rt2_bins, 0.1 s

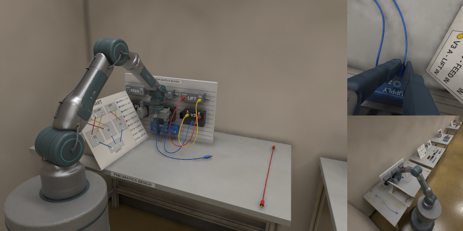R 635 -50 51, 11 1 -99, -7 100 0, 11. Base. Camera -523 -722 593, 85 43 -31, 46 -89 3

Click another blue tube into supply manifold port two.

0 130 128 128 128 128 128 234 128 128 128
